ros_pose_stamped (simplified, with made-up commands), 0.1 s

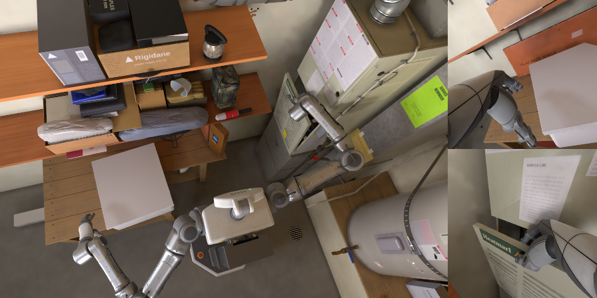R 578 -514 1230, 53 -1 -85, 24 -96 16, 5, tips 17 43 134, 25 68 134, 6 61 134, -11 57 129. L 220 701 940, 20 -14 -97, -94 -32 -15, 104, tips 9 10 133, 25 -112 135, 6 -113 135, -11 -113 131. Camera -68 211 2460, 34 -18 -92, -27 -96 9
right_pose: {position: {x: 0.5776, y: -0.5144, z: 1.2303}, orientation: {x: 0.951, y: 0.138, z: 0.271, w: 0.047}}
right_gripper: {position: 0.0052}
right_thumb: {thumb_x: 0.0173, thumb_y: 0.0429, thumb_z: 0.1339}
right_index: {index_x: 0.0250, index_y: 0.0677, index_z: 0.1343}
right_middle: {middle_x: 0.0060, middle_y: 0.0608, middle_z: 0.1344}
right_ring: {ring_x: -0.0105, ring_y: 0.0568, ring_z: 0.1285}
left_pose: {position: {x: 0.2197, y: 0.7015, z: 0.9403}, orientation: {x: -0.802, y: 0.584, z: -0.123, w: 0.005}}
left_gripper: {position: 0.1037}
left_thumb: {thumb_x: 0.0088, thumb_y: 0.0097, thumb_z: 0.1332}
left_index: {index_x: 0.0249, index_y: -0.1125, index_z: 0.1348}
left_middle: {middle_x: 0.0065, middle_y: -0.1126, middle_z: 0.1353}
left_ring: {ring_x: -0.0113, ring_y: -0.1133, ring_z: 0.1313}

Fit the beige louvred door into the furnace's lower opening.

right_pose: {position: {x: 0.5780, y: -0.5112, z: 1.2295}, orientation: {x: 0.951, y: 0.139, z: 0.271, w: 0.052}}
right_gripper: {position: 0.0099}
right_thumb: {thumb_x: 0.0173, thumb_y: 0.0399, thumb_z: 0.1329}
right_index: {index_x: 0.0250, index_y: 0.0717, index_z: 0.1343}
right_middle: {middle_x: 0.0060, middle_y: 0.0658, middle_z: 0.1344}
right_ring: {ring_x: -0.0105, ring_y: 0.0618, ring_z: 0.1285}
left_pose: {position: {x: 0.2197, y: 0.7015, z: 0.9404}, orientation: {x: -0.802, y: 0.584, z: -0.123, w: 0.006}}
left_thumb: {thumb_x: 0.0088, thumb_y: 0.0091, thumb_z: 0.1336}
